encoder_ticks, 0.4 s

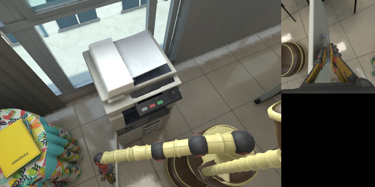R joints -69 95 12 12 28 75 79, 188 749 142, -50 -2 -87, 32 93 -20, 11. Torso joints 221. Camera 80 583 1635, 41 -20 -89, -42 -91 1
1267,3132,2184,2186,2368,2901,2952,11,221

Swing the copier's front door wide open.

1267,3126,2194,2186,2369,2894,2949,23,221
